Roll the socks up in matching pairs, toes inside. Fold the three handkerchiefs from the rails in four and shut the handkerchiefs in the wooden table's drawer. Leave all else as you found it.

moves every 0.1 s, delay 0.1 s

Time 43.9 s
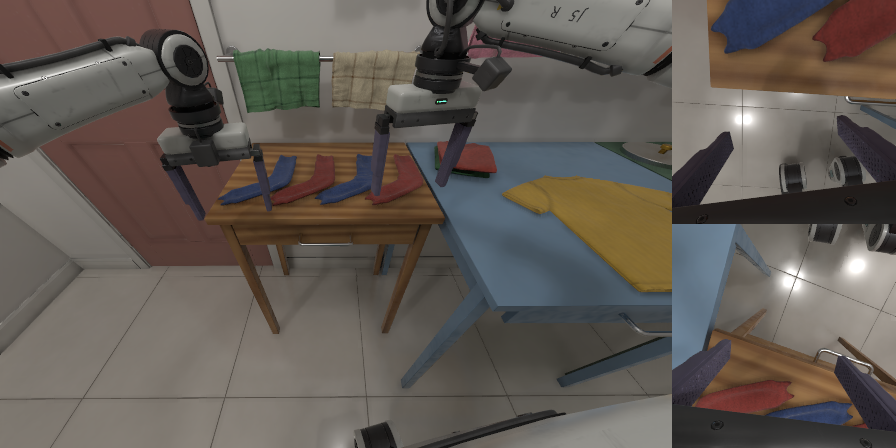C542 R541559344500600500403500478128e601504301 L451574342500600500597500523128e413518278 E488543

hold
E497490
E488464
E478433
E470409
E468404
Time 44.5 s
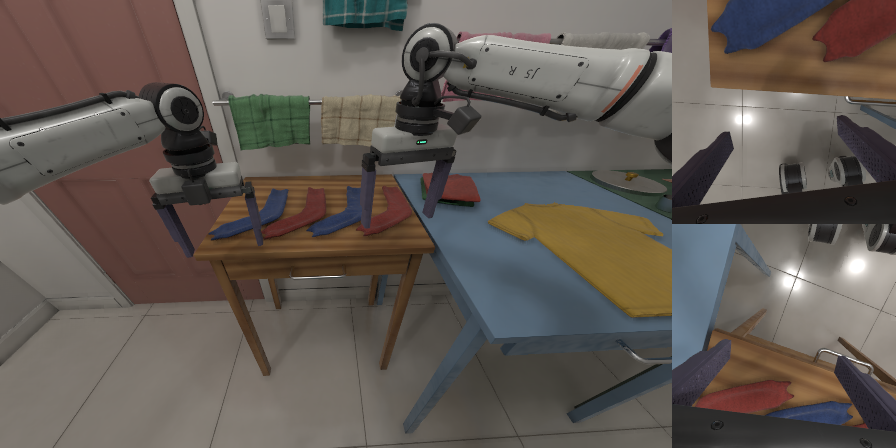C532 R534563344500600500404500472128e597508304 L444578337500600500596500528128e410522270 E484533

E474420
E484451
hold
hold
hold
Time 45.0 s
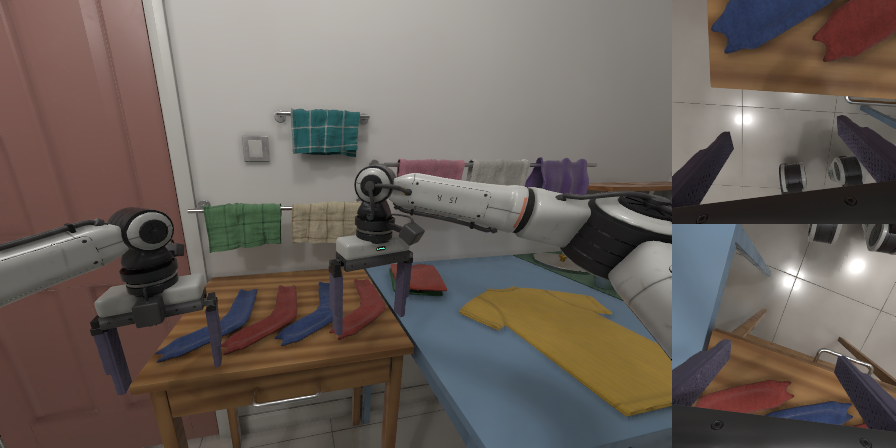C513 R522571343500600500408500462128e588516311 L433586327500600500592500538128e406530257 E478514

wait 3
E502504
E512523
E528554
E546587
E558611
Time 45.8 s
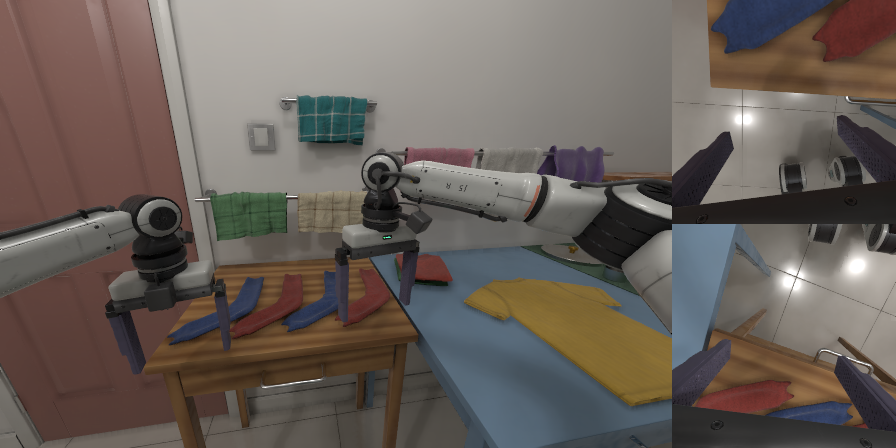C518 R527569343500600500406500466128e592514307 L437584330500600500594500534128e408528262 E481519

E562619
E557609
E543582
hold
hold
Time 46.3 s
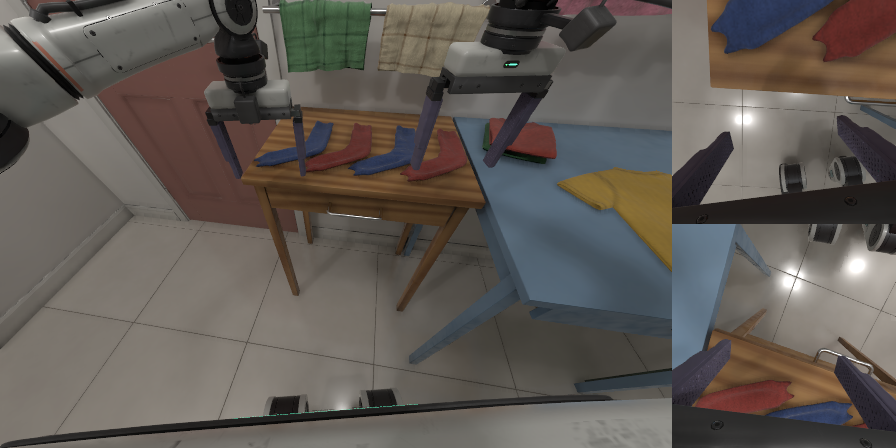C551 R561556339500600500400500495128e612501285 L472571353500600500600500505128e423515297 E498552

hold
hold
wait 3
R500499500 L500499500
R500495500e500495500 L500495500e500495500
R500489500e500488500 L500489500e500488500
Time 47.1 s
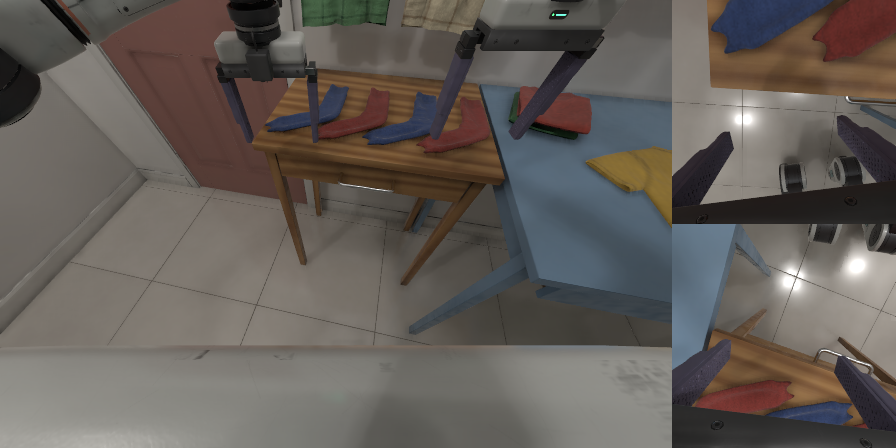C555 R565555338500600500400500499128e614500283 L476570356500600500600500501128e426514301 E500556

R500482500e500482500 L500482500e500482500
R500477500e500479500 L500477500e500479500
R500473500e499477500 L500473500e501476500
R500476500e499478500 L500476500e501478500
R500479500e500480500 L500480500e500480500
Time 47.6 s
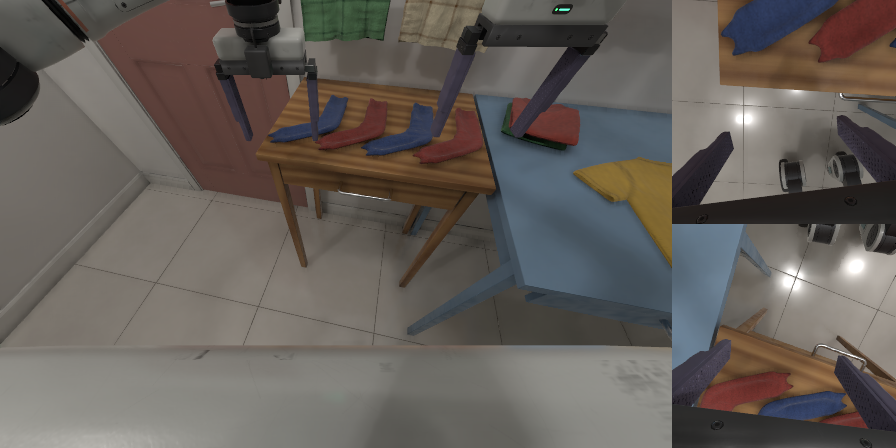C555 R565553338500600500400500499128e614499283 L476568356500600500600500501128e426513301 E500556

R500481500e500480500 L500481500e500480500
R500480500e500480500 L500480500e500480500
R500480500e500480500 L500480500e500480500
R500480500e500480500 L500480500e500480500
R500481500e500480500 L500481500e500481500
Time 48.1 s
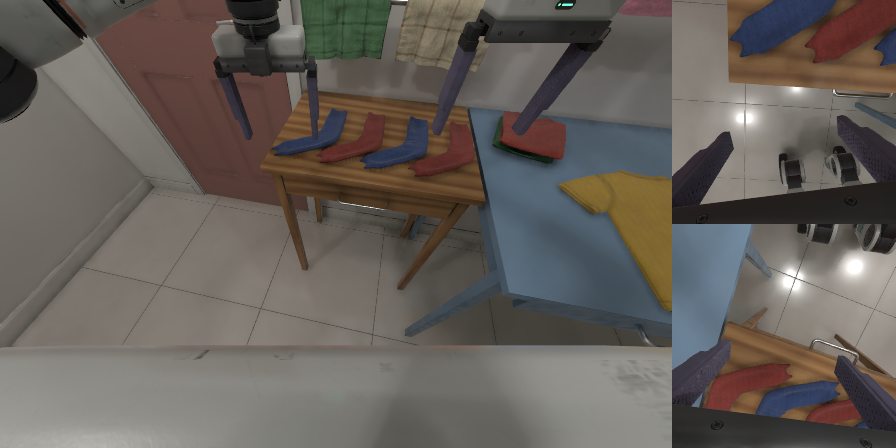C555 R565553338500600500400500499128e614498283 L476568356500600500600500501128e426512301 E500556

R500482500e500481500 L500481500e500481500
R500482500e500481500 L500482500e500481500
R500481500e500481500 L500481500e500481500
R500481500e500481500 L500481500e500481500
R500484500e501482500 L500484500e499482500
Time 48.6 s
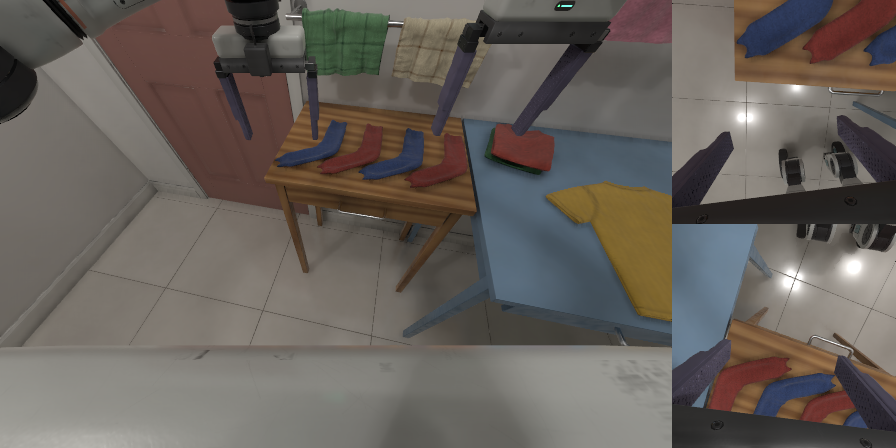C555 R565553338500600500400500499128e614499283 L476568355500600500600500501128e426513301 E500556

R500489500e501485500 L500490500e499486500
R500496500e501493500
L500500500
hold
hold
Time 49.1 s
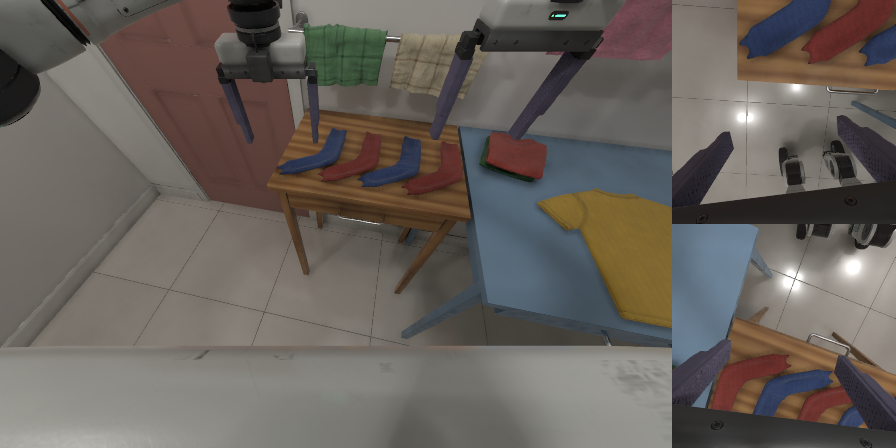C555 R565555338500600500400500499128e614500283 L476570356500600500600500501128e426514301 E500556

hold
R500501499500502500500 L499500497500499500500
R500503499500505500493 L498501494500498500493
R500505498500508500500 L496502490500497500500
R500507496500511500487 L495503487500496500487
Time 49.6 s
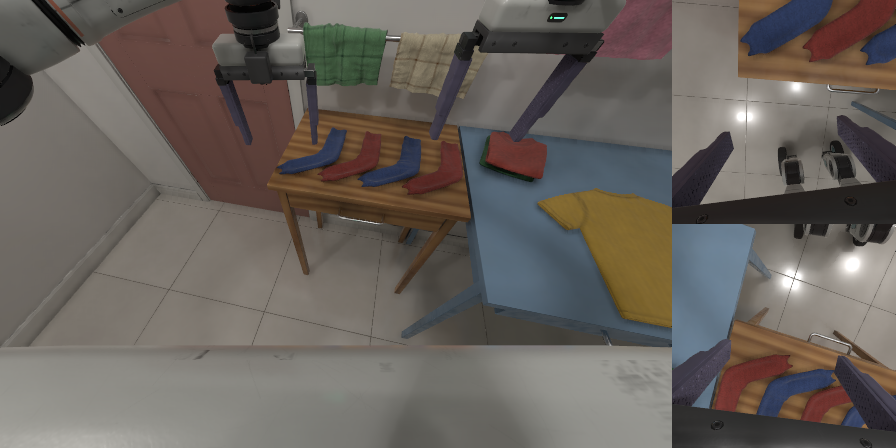C555 R565555338500600500400500504128e615500283 L476570354500600500600500503128e424514301 E500556

R500510495500514500500 L494505483500495500500
R500511495500516500480 L493505481500494500480
R500511496500517500500 L493505480499494500500
R500511496500517500494 L493505480499494500494
R500511495500517500500 L493505479500494500500
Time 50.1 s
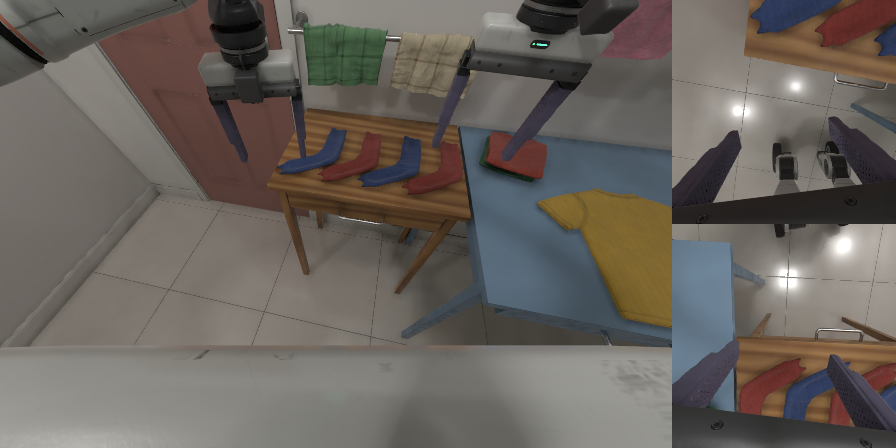C555 R565561335500600500405500532102e617501282 L472573344500600500599500513102e415515298 E500556

R500511495500517500493 L492505479500494500493
R500510495500517500500e503499497 L492505480499494500500
R500511495500517500494 L493506480499494500494
R500511495500517501500 L493506480499494500500
R500511495500517500494 L493506480499494500494
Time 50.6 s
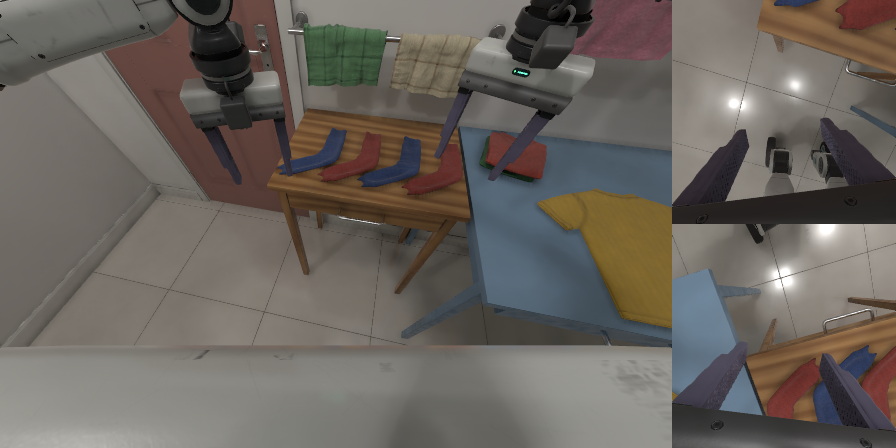C555 R565567333500600500419500559089e619502280 L469576334500600501597500524089e406517293 E500556

R500511496500516500500 L493505480500494500500
R500511495500516500493 L493505479500495500493e486499490
R500511495500517500500 L493505479499495500500
R500511495500517500494 L493505480499494500494
R500511495500517500500 L492505480499494500500
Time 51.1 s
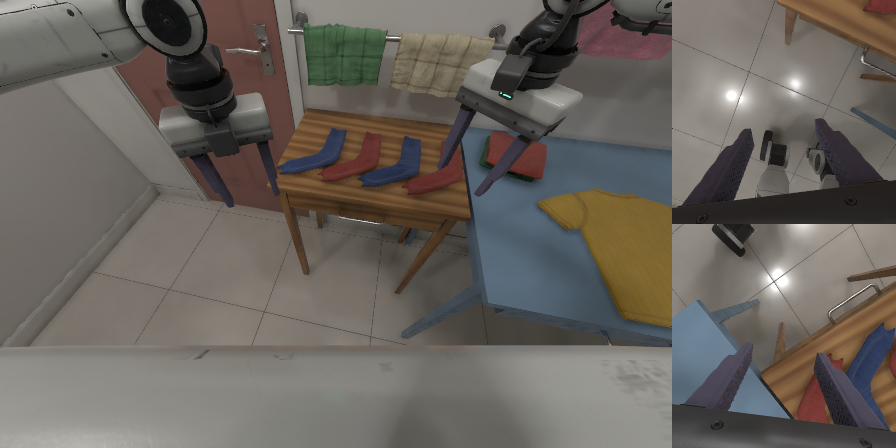C555 R565573330500600500444500583070e620504279 L465579321500600500594500535070e398518288 E500556

R500511495500517500493e502500498 L493505480500494500493
R500511495500517500500e502500498 L493505480500494500500
R500511495500517500494e502501498 L493506480499494500494
R500511495500516500500e502503499 L493506479499494500500
R500510496500516501495e502503499 L493505480500494500495
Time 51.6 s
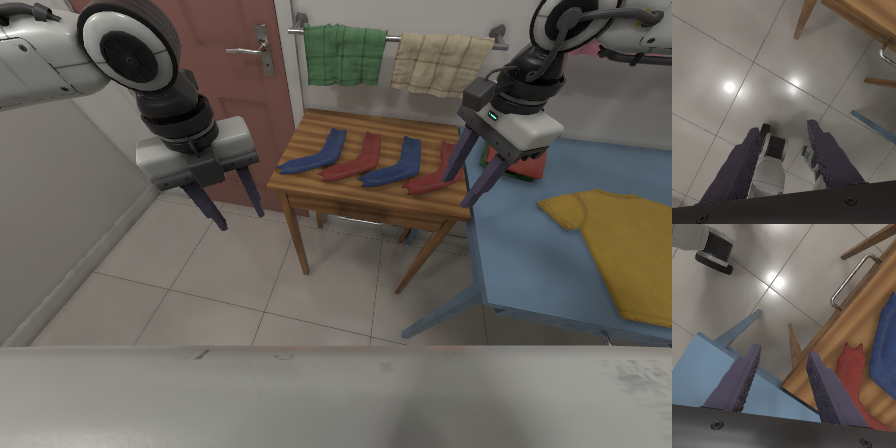C555 R565580327500600500474500597057e621505278 L461582310500600500589500546057e392519283 E500556

R500510496500515501500e501501499 L493505482500495500500
R500509496500513500500 L494504485499496500500
R500506498500509500500 L496503489499497500500
R500504498500506500500 L498502493500497500500
L499501496
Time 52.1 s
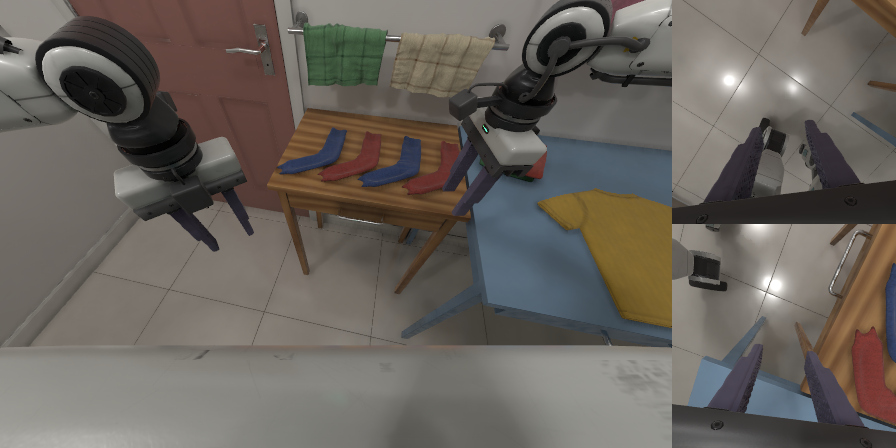C555 R565584325500600500497500600052e622506278 L458584302500600500585500553052e387520278 E500556

R500500500500501500497 L499500499500500500497
R500500500500500500497 L500500500499500500497
R500500500
hold
hold
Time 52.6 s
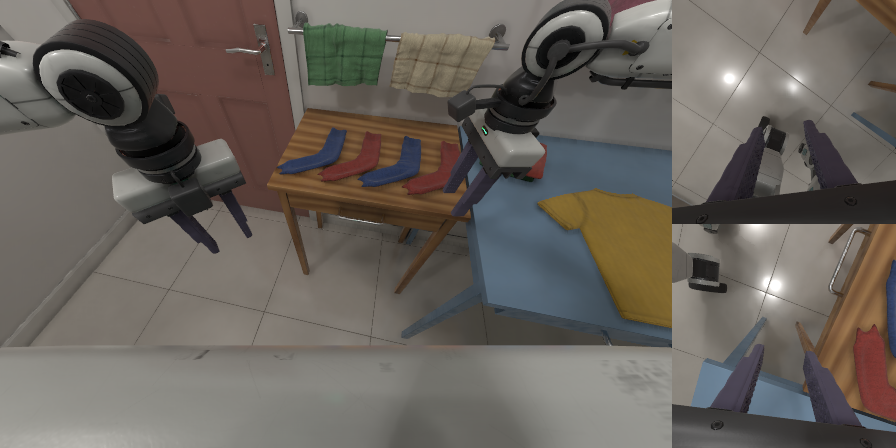C555 R565584325500600500499500600049e622506278 L458584301500600500584500554049e387520277 E500556

hold
B504500503
B515500511
B531501522
B544501532
B553502538
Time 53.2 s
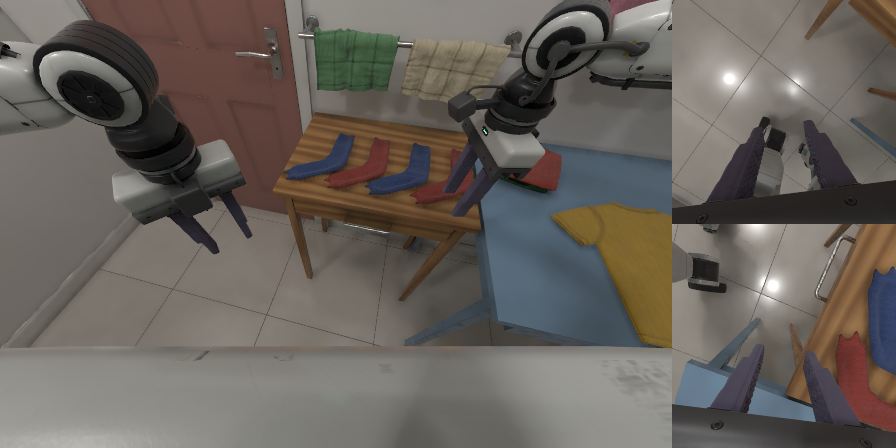C555 R565584325500600501499499600049e623506274 L458584302500600500584500554049e387521277 E500556

R499500501 L499500500 B556502540
B552502538
B543501532
L500500499 B531501523
B515500512
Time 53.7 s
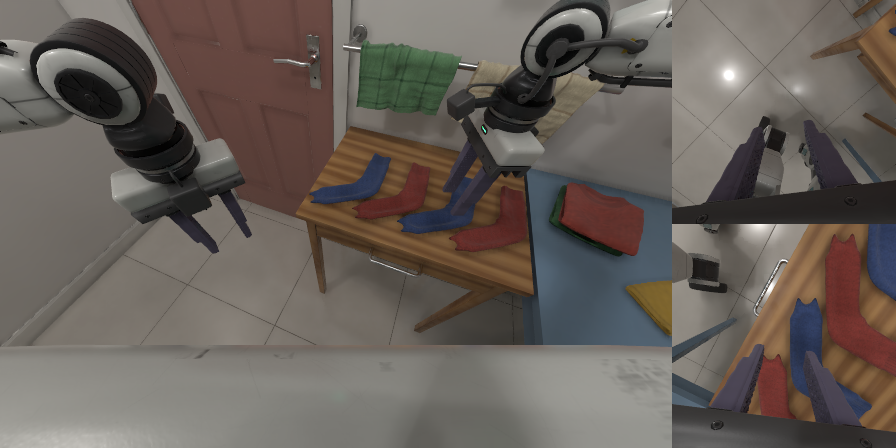C555 R565584325500600500499500600049e623506274 L458584301500600499584500554049e387520276 E500556

R501500498 L501499499 B506500497
B509500481
B519500465
R501501502 B529499452
L501501502500501500500 B536498441
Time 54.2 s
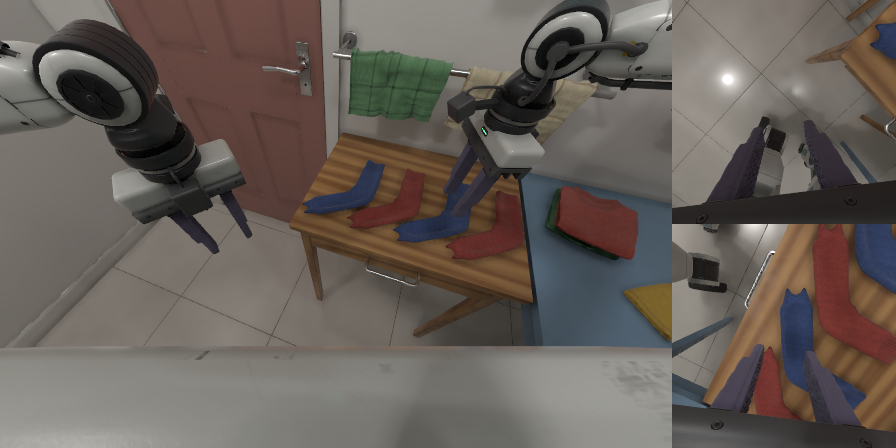C555 R565584325500600500499500600049e623506278 L458584302500600500584500554049e387521278 E500556

R502500500 B540497434
B542497431
B541498432
B537498437
B532498446
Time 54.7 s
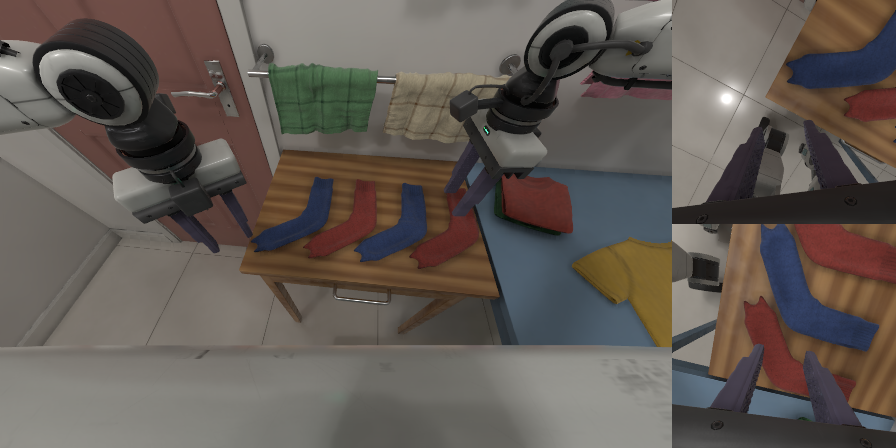C555 R565585325500600500499500600049e623506277 L458584301500600500584500553049e387520277 E500556

B524499459
R499500500 B515500474
B506500489
R498499499 L498500498
L499500499
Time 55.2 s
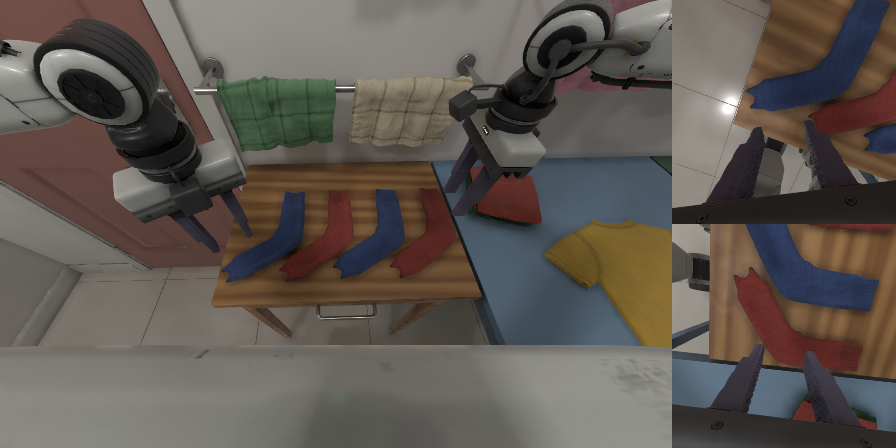C555 R565585325500600500499500600049e623506277 L458584301500600500584500554049e387520277 E500556

hold
hold
hold
hold
R496501504 L509502501
R492503508 L519504502
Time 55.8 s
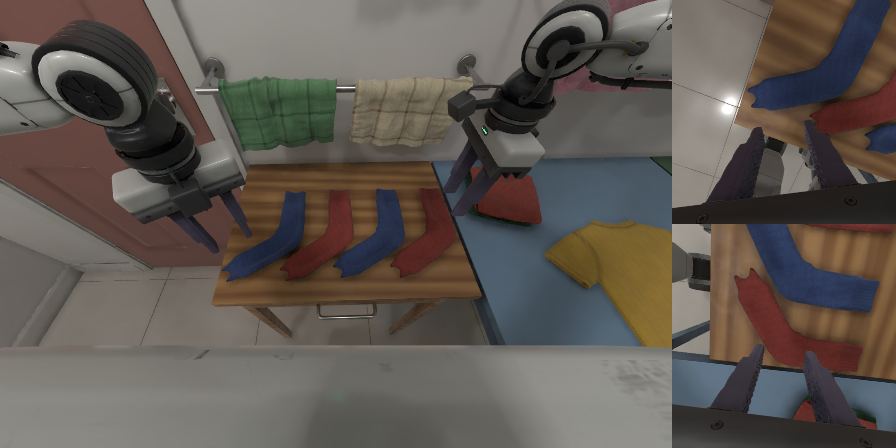C555 R565585325500600500499500600049e622506278 L458584302500600500584500554049e387521277 E500556

R488506514500500501500 L531506503499499500500
R484508518 L541507504499499499500
R481510521500499502500 L548510505499499499500
R479511523 L552512505499499499500
R480512522500500502500 L552512504499499498500e546504526
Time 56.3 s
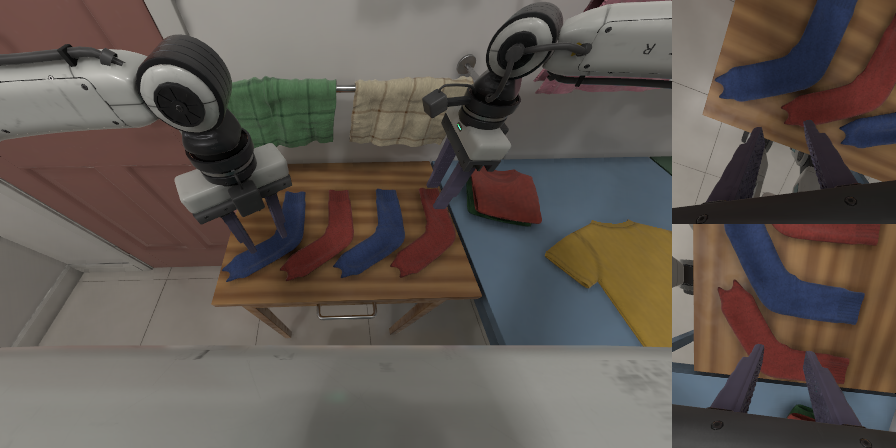C555 R558588333498600500498500600049e615507285 L476588303501600498584500555049e402521291 E500556

R481513521501500502500 L548512504499499498500e543502520
R482513519501499502500 L544513504499499498500
R483513517 L540514504499499498500
R486513515500500502500 L535513504499499498500
R488514513501500502497 L530514503499499499497
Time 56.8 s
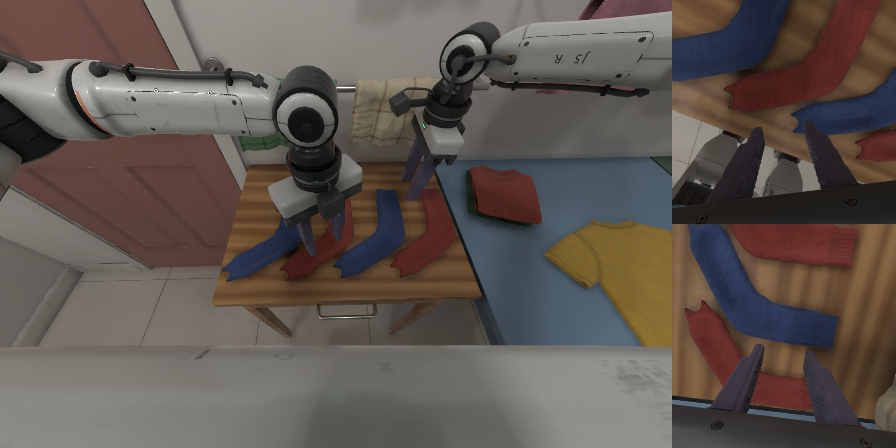C555 R548594343496600499497500600049e604511295 L499594306502600496583500556049e425524302 E500556

R490514511501500502500 L524514502499499499500
R492515508500499502500 L519515501499499498500
R494515505 L512515501
R497515503501500501500 L507515501499499499500
R499515501501500501500 L503515501
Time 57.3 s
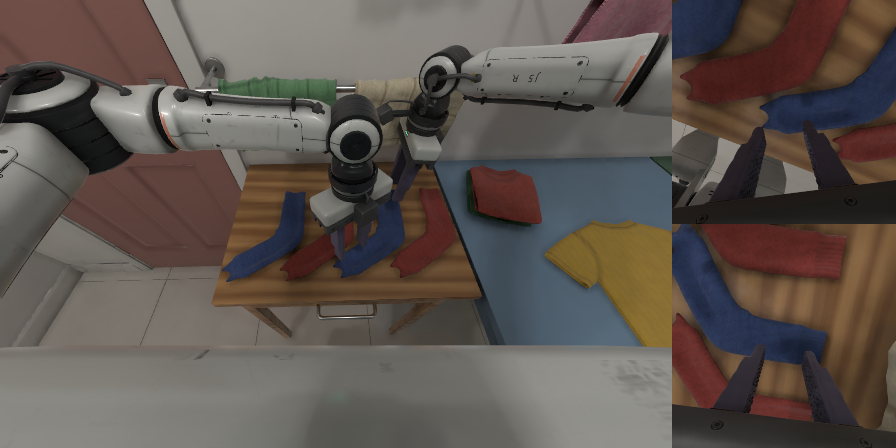C555 R542603349492600499496501600046e599517298 L514603307504600493582500558046e436530305 E500556

R500516500 L501516500
R500517500 L500517500
R500517500e497505502 L500517500
R500515501 L500515500
R500513500 L500513500
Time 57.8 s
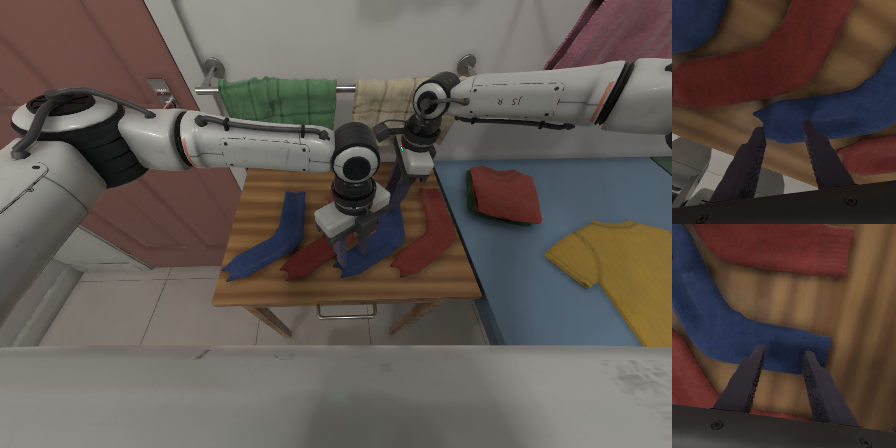C555 R542611349491600500496500600046e598521299 L515611307505600493581500558046e437535304 E500556

R501511499 L500511499
R501507500 L500507500e500500500
R500503501 L500503501
hold
hold
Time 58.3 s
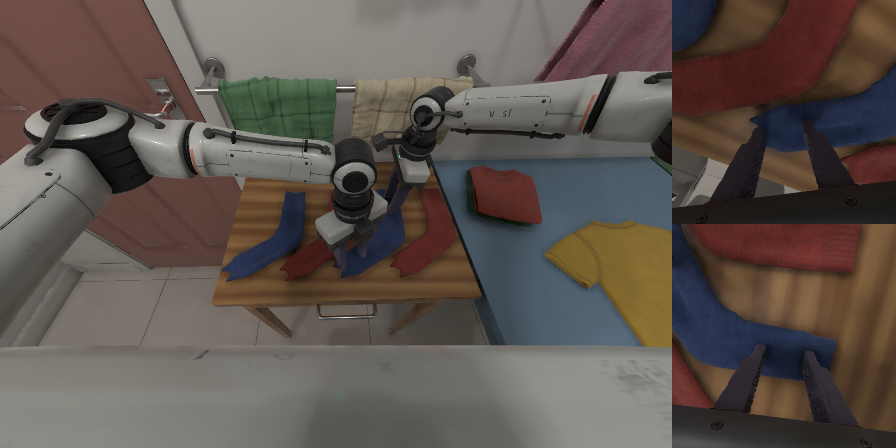C555 R542617349491600500496500600046e598523300 L515617307505600493581500558046e438537304 E500556

hold
R500502500 L500502500
R500504500 L500505499
R500504500 L500507499
R500503500 L501507500
R500503500 L501506500
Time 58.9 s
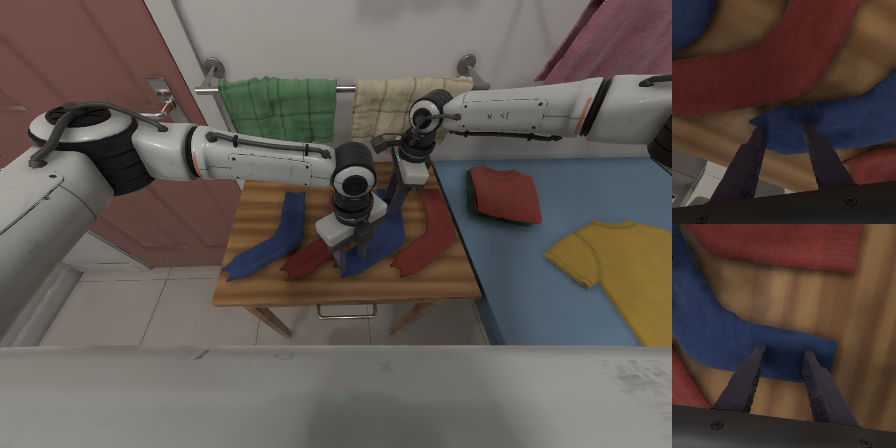C555 R542618349491600500496500600046e597524300 L514619307505600493581500558046e438538304 E500556

L500505499
R500501500 L500504499
R500501500 L500504499
R500502500
hold
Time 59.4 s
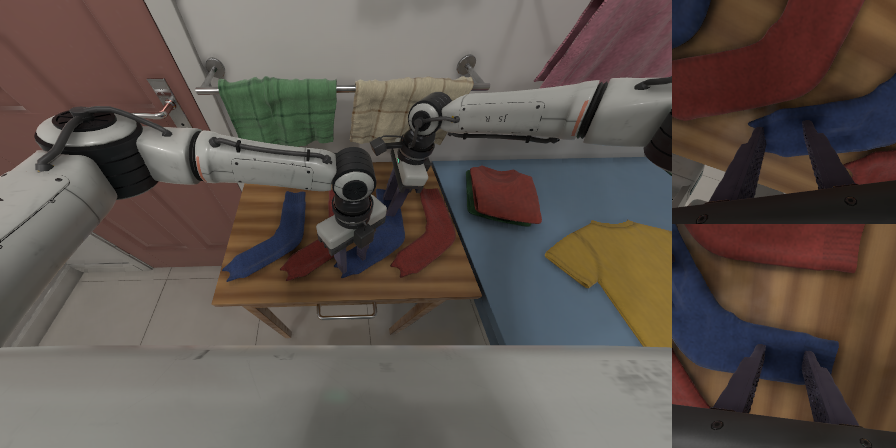C555 R542619349491600500496500600046e597525300 L515620307505600493581500558046e438539304 E500556

R500501500 L500503499
R500502500
hold
R500502500
R500503500500500500492 L500503500500500500492
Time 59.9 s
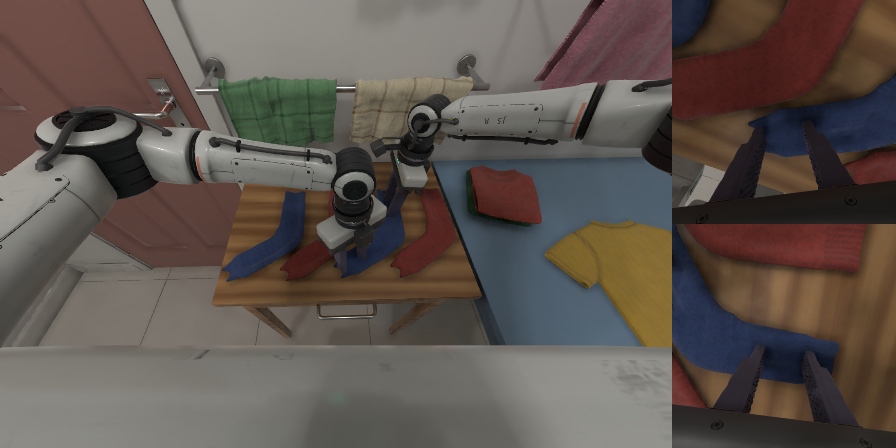C555 R542620349491600500496500600046e597525300 L515620307505600493581500558046e438539304 E500556

R500504499 L501503501
R500503497499500500490 L502503501499500500490
R500503496 L502503501
R500503497500500500490 L502503502
R500503496500500500490 L502503502500500500490
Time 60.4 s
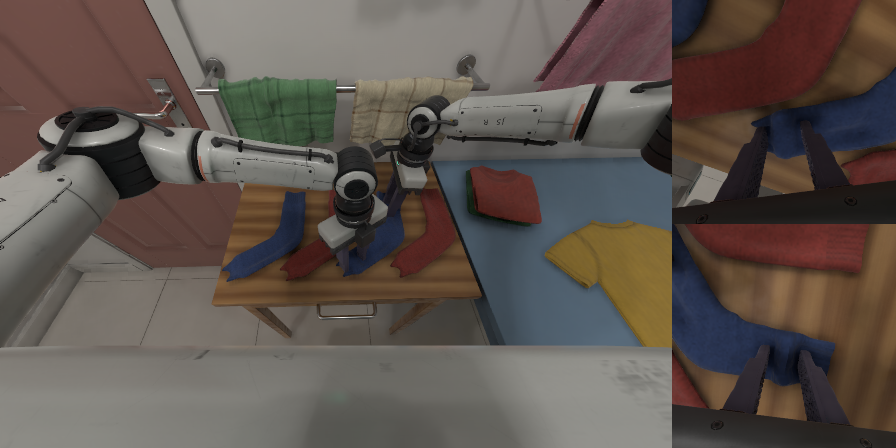C555 R542620349491600500496500600036e597525300 L516620308505600493581499558036e439539304 E500556

R501503497500500500496 L502503502500500500490
R501503497 L502503501499500501496
R501503497499500500493 L502503502499500500490
R501503496 L502503502500500500500
R501503497500500500495 L501503501500500500494
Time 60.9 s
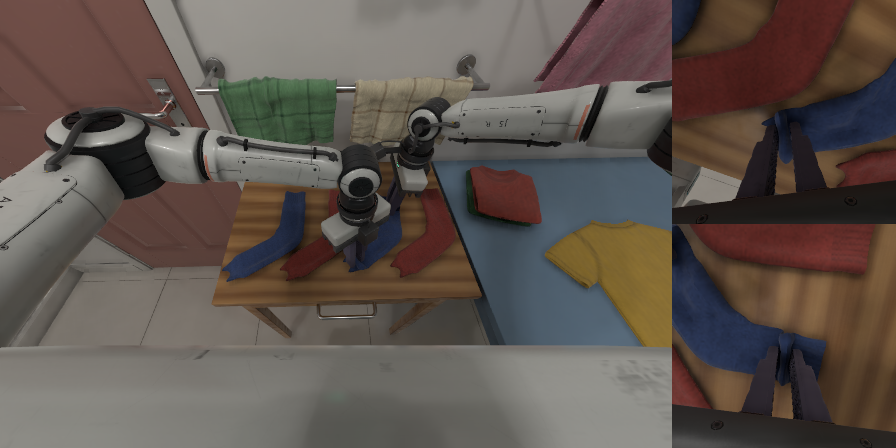C555 R541620347492600500496500600016e598525300 L517620309505600493581500558016e440539304 E500556

R501503496 L502503502
R501503497500500500496 L502503501499500500497
R501503497499500500500 L502503501
hold
L500504500500500501495
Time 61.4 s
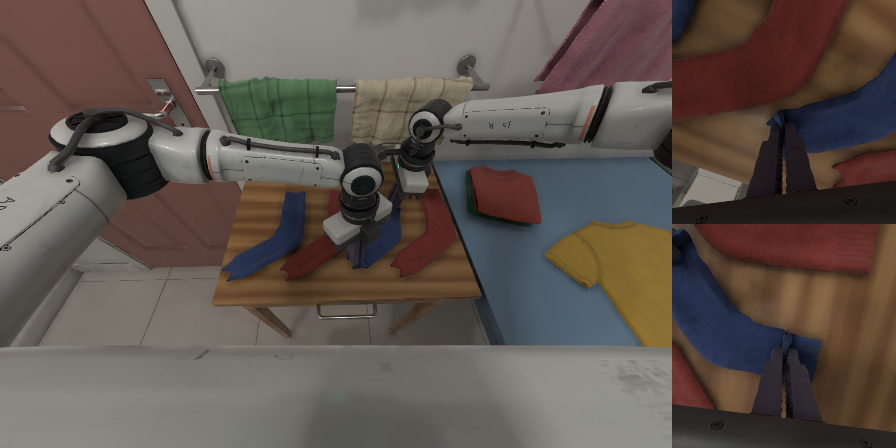C555 R542620346491600500496499600005e599524299 L518620309506600493581499558005e441539304 E500556

hold
L500503500
hold
hold
hold
hold
hold
hold
R500504499
hold
R501503499
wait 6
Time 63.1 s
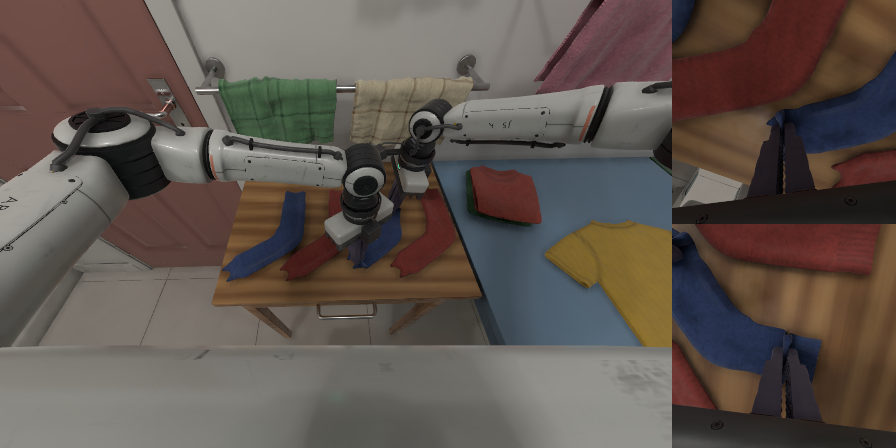C555 R542620346491600500496500600005e599525299 L518620310505600493581500558004e442539305 E500556

hold
hold
hold
R500504499
hold
R501503499
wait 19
R500504499
hold
R501503499
hold
hold
hold
hold
hold
hold
hold
hold
hold
R500496499 L499495500
R500487499 L499486500
R498479500 L498479500499500499500
R498476499 L497476500
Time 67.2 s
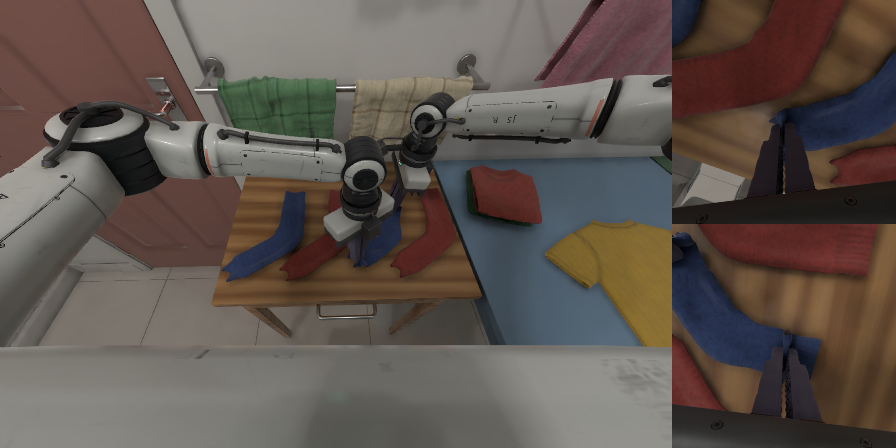C555 R541617345491600500496500600005e599523299 L518616309505600493581500558004e441538304 E500556

R496477500 L496477500
R495480500 L495481500
R491483500 L491483500
R486485499 L486484499
R480486500 L480486499
